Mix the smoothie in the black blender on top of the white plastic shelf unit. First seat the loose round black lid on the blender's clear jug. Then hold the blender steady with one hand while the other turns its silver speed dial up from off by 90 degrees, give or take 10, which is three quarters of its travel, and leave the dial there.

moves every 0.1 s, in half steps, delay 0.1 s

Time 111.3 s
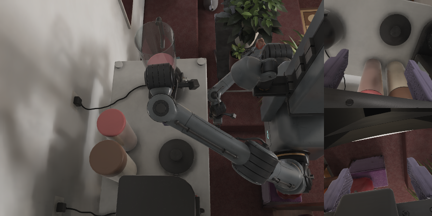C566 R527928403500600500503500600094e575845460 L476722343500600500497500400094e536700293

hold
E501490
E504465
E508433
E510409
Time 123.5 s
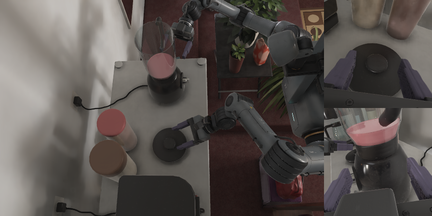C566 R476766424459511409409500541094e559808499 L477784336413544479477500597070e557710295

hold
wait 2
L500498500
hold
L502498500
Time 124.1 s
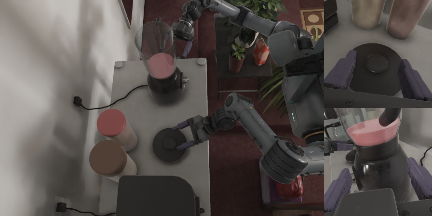C566 R476766424459511409409500541094e559808499 L477784336413544480477500597070e557710295

hold
L500500500
hold
L492504500498500500497
L476516497
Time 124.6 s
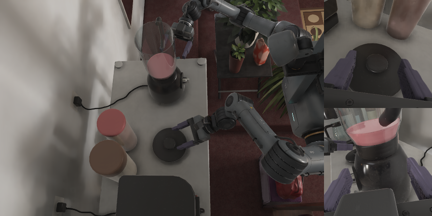C566 R476766424459511409409500541094e559808499 L477784336413544479477500597070e557710295

L462528495
L460538493
L466540495
L478536495
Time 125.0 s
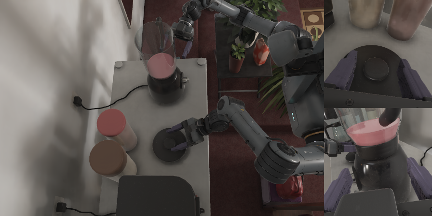C566 R475766424459511409409500541094e559808499 L469791335413544479477501597067e551716296

L490526498
L498514500
hold
hold
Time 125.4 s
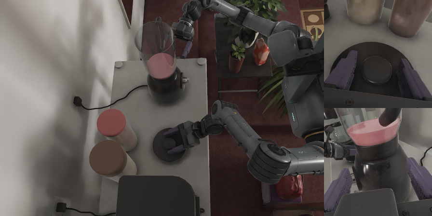C566 R476766424459511409409500541094e559808499 L467795334413544479477500597067e549718296

L500500500500500500460
L500500500500500500460
L500500500500500500460
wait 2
L500500500500500500460
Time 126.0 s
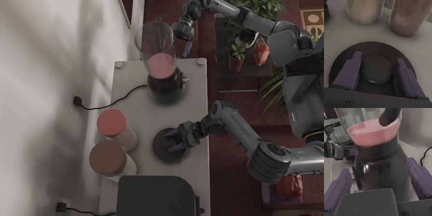C566 R476766424459511409409500541094e559808499 L467795334413544479477500597050e549718296

L500500500500500500490
L500500500500500500490
L500500500500500500490
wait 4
L502470500500506500500
L502440502500512500500e539472461
L500414506502516500500e553466451
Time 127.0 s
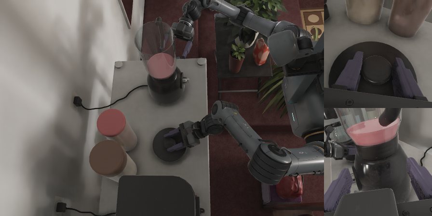C566 R476766424459511409409500541094e559808499 L467793335412544481479501598049e550717294

L498400512502516500500e555470449
L498392514500516500500e553474457
L496392518500516500500e547478467
L494392518500516500500e543482475
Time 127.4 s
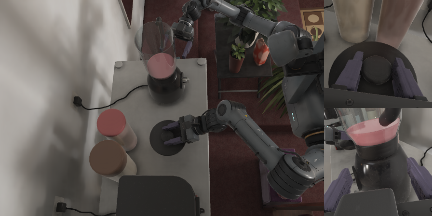C566 R476766424459511409409500541094e559808499 L467769337411544493492500600049e564709282

L494392518500514502500e536484481
L495392522500514502500e530484489
L495394524500516500500e528484495
L493394526500518500500e524486501
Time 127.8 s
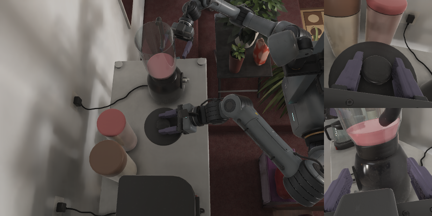C566 R476766424459511409409500541094e559808499 L466745342410544503503500600049e571705280

L495394526502518500500e518488506
L495394530502518502500e514486514
L495396534500518502500
L497398540500520500500
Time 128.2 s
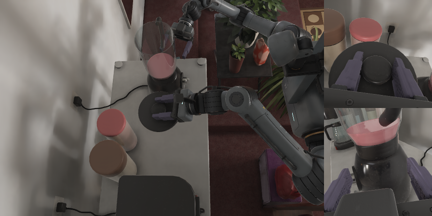C566 R476766424459511409409500541094e559808499 L464722348411544516517500598049e575702283

L497400546500520500500
L497406556500522502500
L498414568500524502500
L498426580500524500500
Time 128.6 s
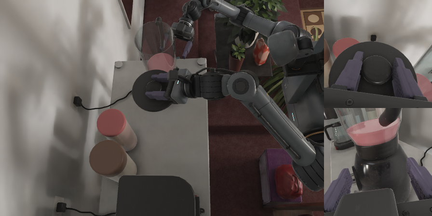C566 R476766424459511409409500541094e559808499 L464700360415544530534500594049e573699293

L498440592500526500500
L500460604502528502500
L501480610502530502500
L499498608500530502500
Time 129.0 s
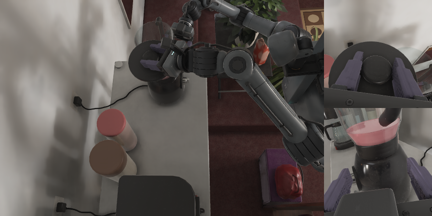C566 R475766424459511409409500541094e559808499 L464689381423544547552500585049e568700310

L500510604500528500500
L500516586502524500500
L501514562502518502500
L501508530500510500500
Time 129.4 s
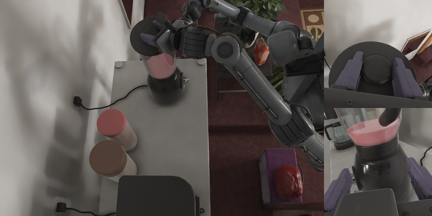C566 R476766424459511409409500541094e559808499 L464691402434544561568500573049e562704320

hold
L500500500
L500500500
L500502500
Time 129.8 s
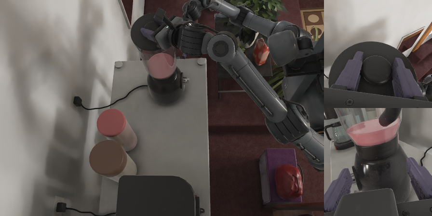C566 R476766424459511409409500541094e559808499 L464692404436544563570500571049e562704321

L498510500
L498522500
L500524500
L502522500
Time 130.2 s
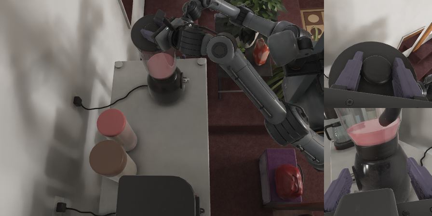C566 R476766424459511409409500541094e559808499 L464695404436544563570500571049e561704318

L500520500
L500520502
L500518500e502498486
L498514500
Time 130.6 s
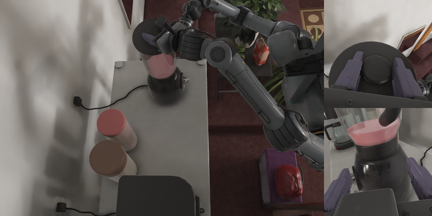C566 R476766424459511409409500541094e559808499 L464700405436544563570500571049e560705314

L498512500
hold
hold
L500506500
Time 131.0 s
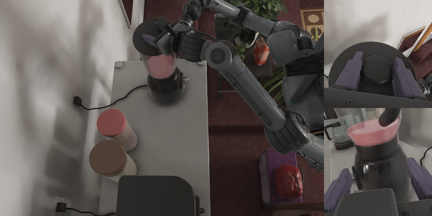C566 R475766424459511409409500541094e559808499 L464700405436543563570500571049e561704314

L500500500500500498517
L502498500
hold
hold
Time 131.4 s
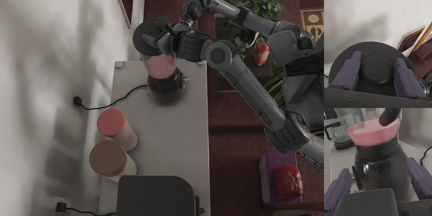C566 R476766424459511409409500541094e559808499 L464699404436544563570500571067e561704314

L502496498
L514474486502500502500
L531454471506500506500
L547466455512502516500e510500402
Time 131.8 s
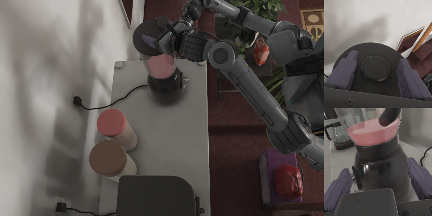C566 R475766424459511409409500541094e559808499 L467696402435542564570500571066e562704313

L557490443517502524500e495528358
L561516439521500527500e487554350
L559546447519498530500e489570362
L553574457517496532468e495572384
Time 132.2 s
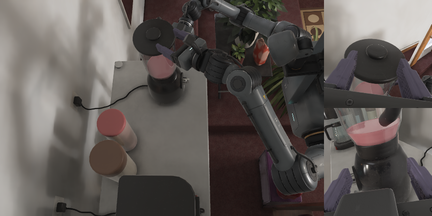C566 R475766424459511409409500541094e559808499 L481697389429517568569504572066e562713279

L545594471517496530500e496566412
L534606485517494526500
L524612497516490520500
R496500492 L520614504514486516500
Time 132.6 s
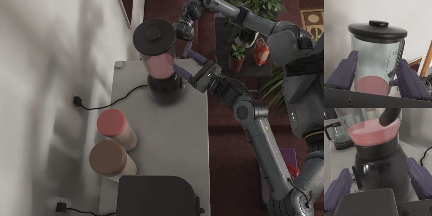C566 R476766424459511409409500541094e559808499 L489719385424494564564509577050e559726265

R489500474 L518614510514482514500e456540515
R481498460500498500500 L516614514512478510500e447532539
R479498454 L516614518510474506500e441524563
R481500458500498500500 L513610522508472500500
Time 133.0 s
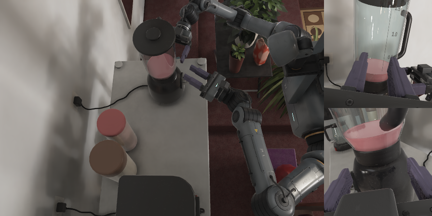C566 R472766418460511409409500540094e555808496 L492742387416483552552507585034e551733269

R487504468 L511606526506470494500
R490506480500500500495 L511600530502470490500
R494508488 L511596530500470482500e432652578
R496508494 L511594528499470476500
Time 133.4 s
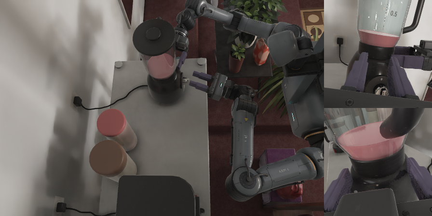C566 R470767412460510409408500540094e551808492 L496767394405489529529501596034e530760290

R498508494500500500504 L509586528497472476500
L509574524494476478500
L508546514496484484500
L502516506
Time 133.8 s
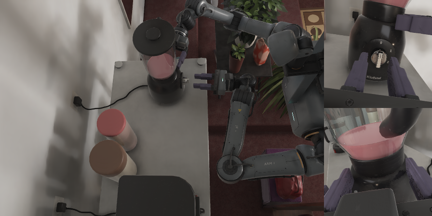C566 R470767412461510409408500540090e551808492 L498783399401506512512500599034e527782305

L498502500
L500500498
hold
hold
hold
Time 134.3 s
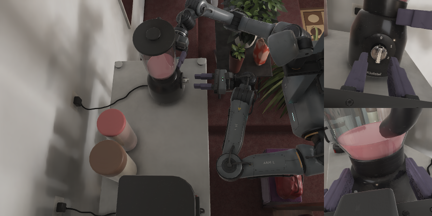C566 R470767412461510409408500540090e551808492 L498783399401506512512500599034e527782306

L498500498
hold
hold
L482500502500498500488
L464502507
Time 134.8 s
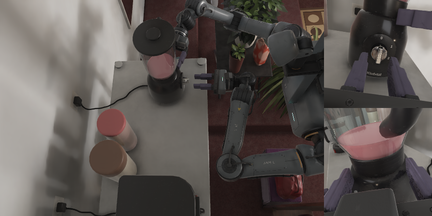C566 R470767412461510409408500540090e551808492 L497783399401506512512500599034e527782306

L462502507500498500500
L472502503
L486500500
L496500498
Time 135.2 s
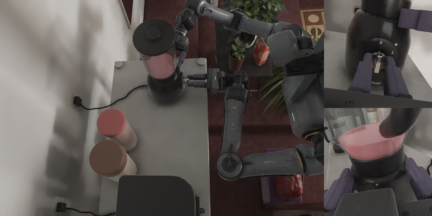C566 R470767412461510409408500540090e551808492 L490784401401506510510500599022e527781306

hold
L500500500500500500478
hold
L500500498
hold
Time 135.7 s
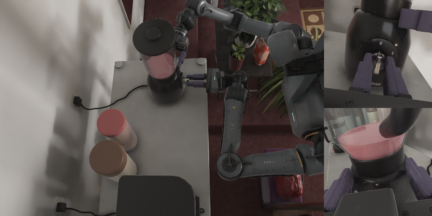C566 R470767412461510409408500540090e551808492 L490784401401506510510500599008e527781306

hold
hold
L500500498496500500500
L500500498476500503500
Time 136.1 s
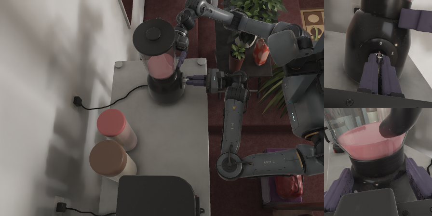C566 R470767412461510409408500540090e551808492 L490784401401506510510501599009e527781306

L500500498454502505500
L500500498436504507500
L500500498426504508500e502514504
L500500498422504508500
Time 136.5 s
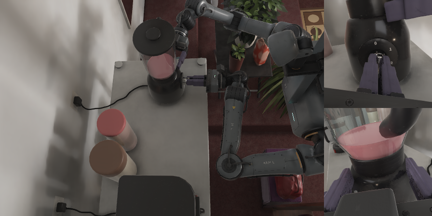C566 R470767412461510409408500540090e551808492 L490784401401506510512538592009e527784307

L500500498422504508500
L500500498422504508500
L500500498422504508500e502520508
L500500498422504506500
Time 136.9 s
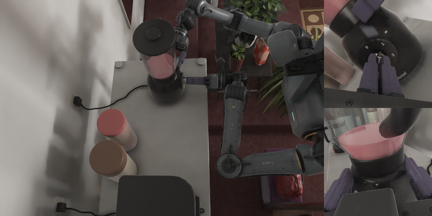C566 R470767412461510409408500540090e551808492 L490784401401506511510588546009e528789308

L500500498424502506500
L500500498438502507500
L500500498456500505500e502508508
L500500498478500501500
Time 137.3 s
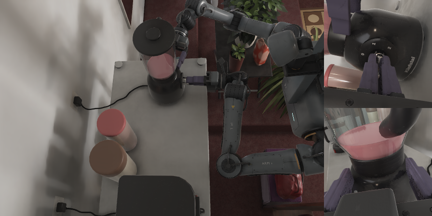C566 R470767412461510409408500540090e551808492 L490784401401506511506600501009e529792310

hold
hold
R500500498500500500500 L500498498500498500500
hold
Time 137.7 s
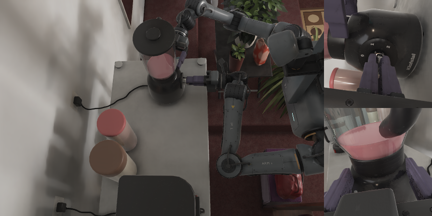C566 R470767412461510409408500540088e551808493 L490784401401506511506600498009e529793310

hold
hold
R500500500
hold
hold
hold
R500500500500500500506 L500498496500498500517
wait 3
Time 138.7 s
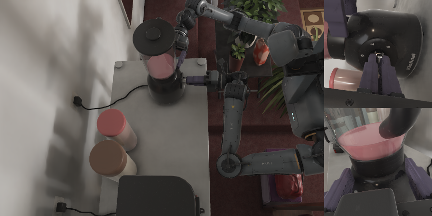C566 R470766412461510409408500540088e551808493 L490784401401506511506600498009e529793310

hold
L500502502
L500502502
R502500502 L514502498
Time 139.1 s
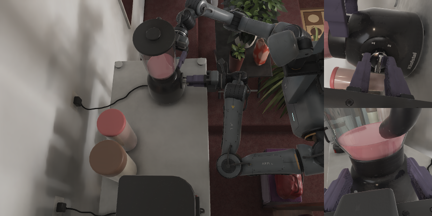C566 R470766412461510409408500540094e551808493 L490784400401506510506600498026e529793311

R504498508 L534500497500502500540
R511494526 L554500499502510500540
R519488546 L566496502502518502540
R525486559 L564496501502520502540
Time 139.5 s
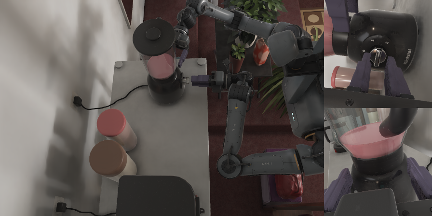C566 R472765416461510409408500540094e554807496 L499783400401506515506600498026e530798309

R528486567 L554496501504518500540
R525490563 L536498501504512500536
R521492550
R513494530 L502500500500502500500
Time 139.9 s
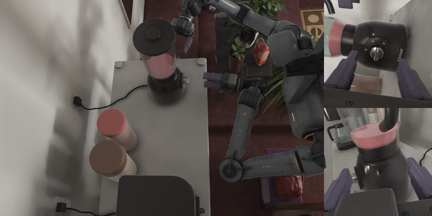C566 R477763429460510409408500540094e560805501 L509783400404505526505600500073e531800307

R506498512
R500500502
hold
hold
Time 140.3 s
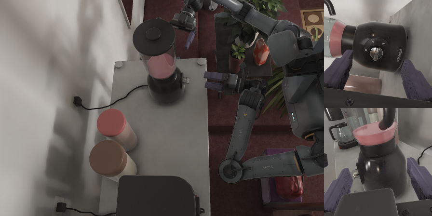C566 R479762433461510409408500540094e562804503 L509783400404505527505600500080e531800307

hold
hold
L500500502
hold
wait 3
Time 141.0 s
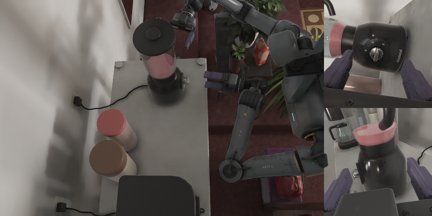C566 R479762433461510409408500540094e562804503 L509783400404505527505600500080e531800307

hold
hold
hold
hold
